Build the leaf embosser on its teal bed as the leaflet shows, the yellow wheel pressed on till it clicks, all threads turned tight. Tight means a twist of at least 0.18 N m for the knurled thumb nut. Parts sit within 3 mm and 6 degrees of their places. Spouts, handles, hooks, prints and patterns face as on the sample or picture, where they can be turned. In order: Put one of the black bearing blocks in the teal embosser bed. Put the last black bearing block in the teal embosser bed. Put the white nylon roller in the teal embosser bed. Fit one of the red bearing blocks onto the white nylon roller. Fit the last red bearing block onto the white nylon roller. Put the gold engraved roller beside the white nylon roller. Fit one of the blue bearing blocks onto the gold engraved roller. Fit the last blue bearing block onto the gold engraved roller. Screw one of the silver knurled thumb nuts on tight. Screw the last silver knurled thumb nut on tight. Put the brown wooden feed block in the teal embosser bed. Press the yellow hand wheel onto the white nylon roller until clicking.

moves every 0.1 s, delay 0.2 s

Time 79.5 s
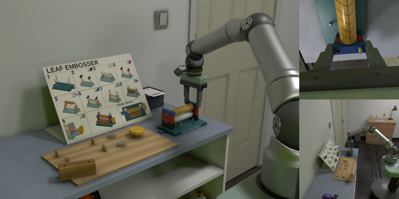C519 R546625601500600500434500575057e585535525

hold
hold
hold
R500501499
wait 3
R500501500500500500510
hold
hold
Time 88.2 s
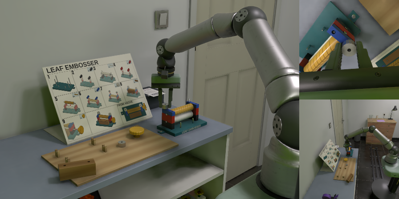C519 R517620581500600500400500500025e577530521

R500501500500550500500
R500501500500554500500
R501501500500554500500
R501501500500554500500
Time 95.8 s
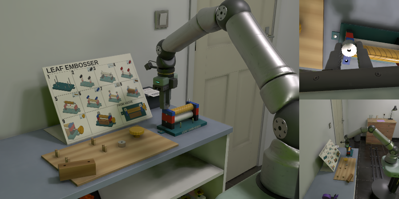C519 R517620581500600500564500576026e562524513

R500501499500554500500
R500501499500554500500
R500501499500554500500
R500501499500553500500
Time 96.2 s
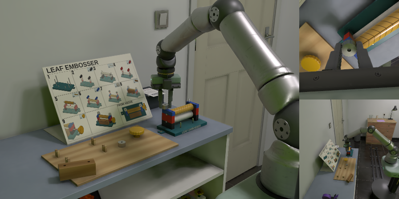C519 R517620581500600500600500504026e556523509

R500500499500553500500
R500500499500554500500
R500500500500554500500
R500501500500554500500
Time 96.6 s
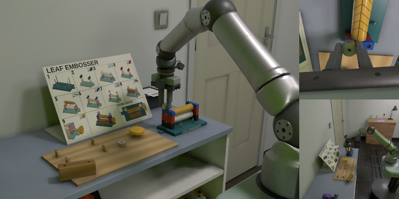C519 R517621581500600500562500422026e549524505

R500501500500554500500
R500500500500554500500
R500500500500553500500e491502495
R500500500500545500500
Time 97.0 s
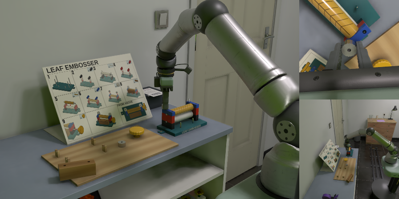C519 R517621581500600500494500400026e544525503

R500500500500534500500
R500500500500519500500
hold
hold
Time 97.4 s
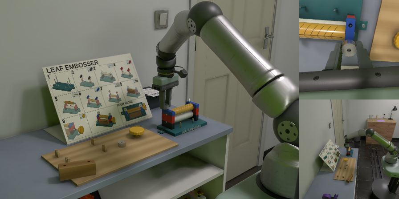C519 R517621581500600500430500428026e540526501

R500500500500486500510
R500500500500471500500
R500500500500458500500
R500500500500450500500
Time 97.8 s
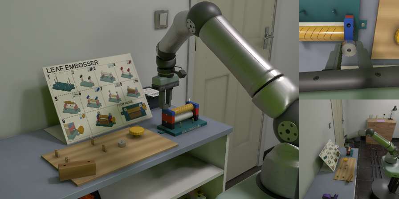C519 R517621581500600500440500420036e541526502

R500500500500447500500
R500500500500446500500
R500500500500446500500
R500500500500446500500
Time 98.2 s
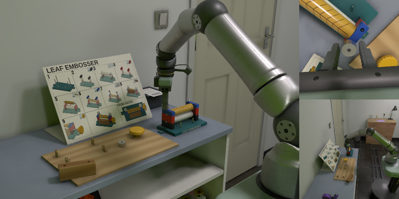C519 R517621581500600500501500400036e545524504

R500500500500446500500
R500500500500446500500
R500501500500446500500
R500501500499446500500
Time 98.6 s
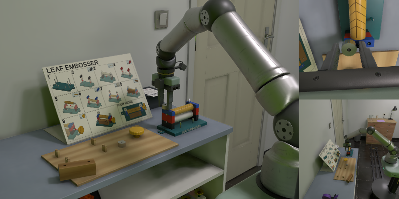C519 R517621581500600500582500442036e552523507

R500500500499446500500
R500500500500446500500
R500500500500447500500
R500500500500447500500
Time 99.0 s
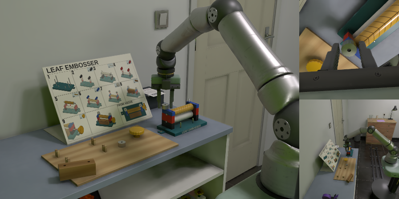C519 R517621581500600500599500512036e557523510

R500500500500446500500e516503508
R500500499500446500500
R501500500500446500500
R500500500500446500500
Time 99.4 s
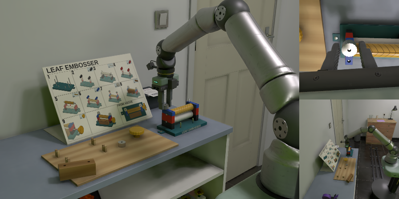C519 R517621581500600500558500581036e563524513

R500500500500446500500
R500500500500446500500
R500500500500447500500
R500500500500447500500
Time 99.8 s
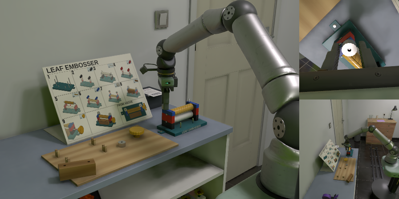C519 R517621581500600500479500598036e569526516

R500500500500446500500
R500501500500447500500
R500500500500455500500
R500500500500466500500
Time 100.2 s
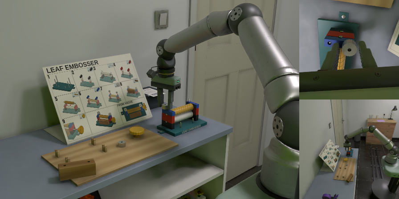C519 R517621581500600500409500542036e575529520

R500500500500481500500
hold
hold
hold
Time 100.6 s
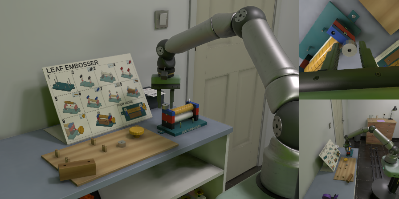C519 R517621581500600500400500501036e577530521

R500500500500514500464e500500500
R500500500500529500500
R500501500500542500500
R500501500500550500500
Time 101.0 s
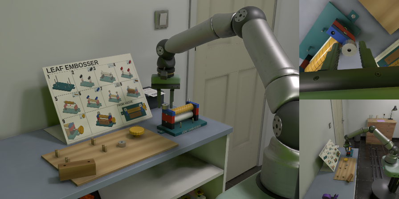C519 R517621581500600500400500509027e577530521

R500501500500553500500
R500501500500554500500
R500501500500554500500
R500501500500554500500
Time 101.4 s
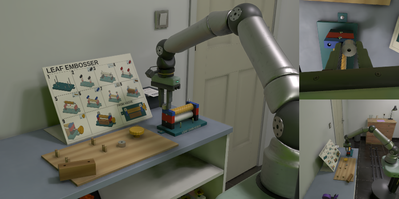C519 R517621581500600500431500572026e572528518

R501501500500554500500
R501501500500554500500
R501501500500554500500
R500501500500554500500
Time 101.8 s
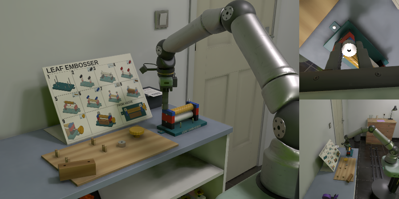C519 R517621581500600500517500598026e565525514

R500501499500554500500
R500501499500554500500e490497494
R501501499500554500500
R501501499500554500500
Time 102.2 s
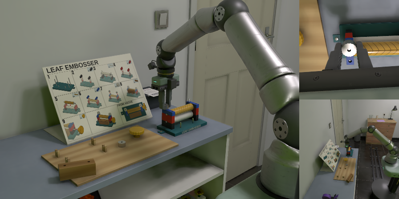C519 R517621581500600500585500553026e559524511

R500501499500554500500
R500501499500554500500
R500501499500554500500
R500501499500554500500
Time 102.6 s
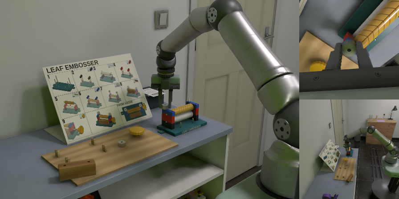C519 R517621581500600500596500473026e553523508

R500501499500554500500
R500501500500554500500
R500501500500554500500
R500501500500554500500
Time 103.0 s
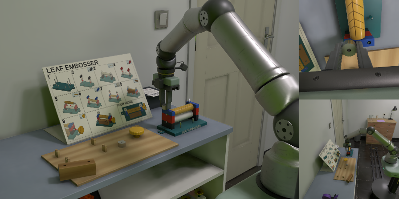C519 R517621581500600500553500415026e549524506

R500501500500554500500
R500500500500552500500
R500500500500544500500
R500500500500534500500e495503498
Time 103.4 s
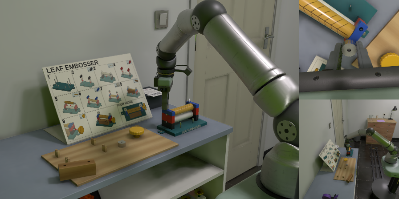C519 R517621581500600500473500404026e543525503

R500500500500519500500
R500500500500506500500
hold
hold
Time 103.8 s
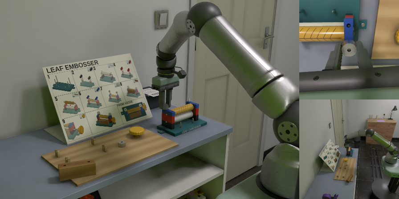C519 R517621581500600500429500429026e540526501

R500500500500486500511
R500500500500471500500
R500500500500459500500
R500501500500450500500
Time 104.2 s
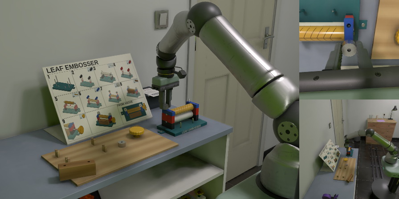C519 R517621581500600500435500424034e540526501

R500500500500446500500
R500500500500446500500
R500500500500446500500
R500500500500446500500
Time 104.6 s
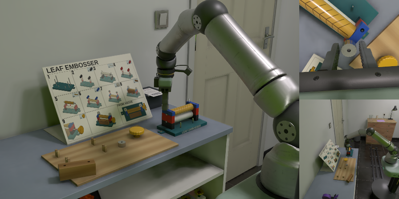C519 R517621581500600500512500401037e547524504

R500500500500446500500
R500500500500446500500
R500500500500446500500
R500500500500446500500
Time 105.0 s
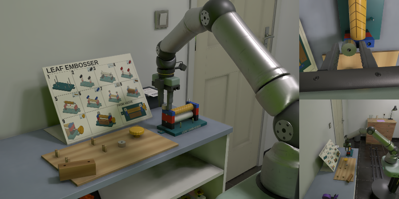C519 R517621581500600500581500442037e552523507

R500500500500446500500
R500500500500446500500
R500500500500446500500
R500500500500446500500e516503509
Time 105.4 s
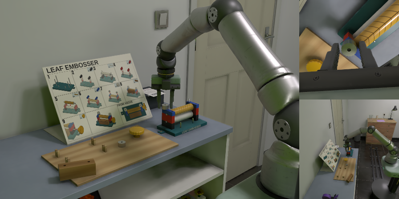C519 R517621581500600500599500511037e557523510

R500500500500447500500
R501500500500447500500
R500500500500446500500
R500501500500446500500
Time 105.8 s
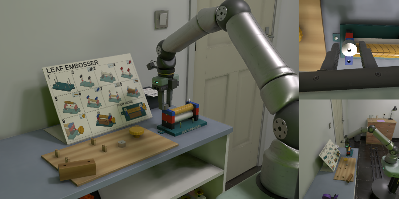C519 R517621581500600500559500581037e563524513

R500500500500446500500
R500500500500446500500
R500500500500446500500
R500500500501446500500
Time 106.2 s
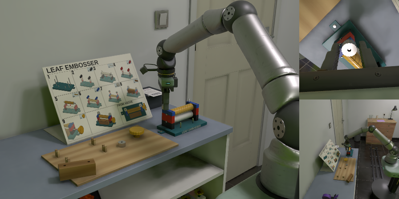C519 R517621581500600500469500595037e570527517

R500500500501447500500
R500501500500448500500
R500501500500455500500
R500500500500466500500e510506506
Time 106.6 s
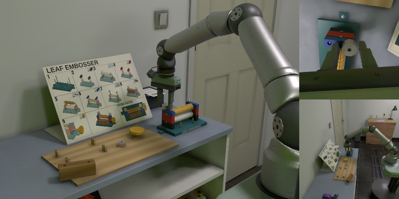C519 R517621581500600500414500551037e574528519

R500500500500481500500
hold
hold
R500500500500514500464
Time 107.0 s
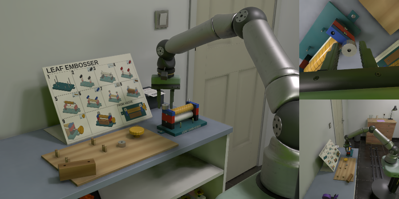C519 R517621581500600500400500501037e578531521

R500500500500529500500
R500499499500542500500
R500499499500550500500
R500500500500553500500
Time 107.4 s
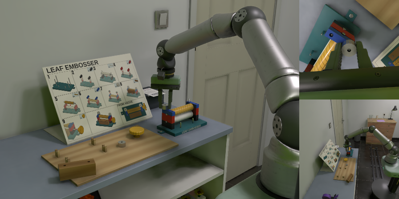C519 R517621581500600500402500522025e576530521

R500500500500554500500
R500500500500554500500
R500499500500554500500
R500499500500554500500
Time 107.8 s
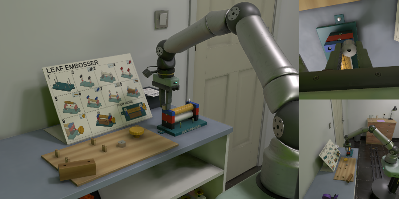C519 R517621581500600500447500585025e571527517

R500499500500554500500
R500500500500554500500
R500500500500554501500e491497495
R500499500500554501500
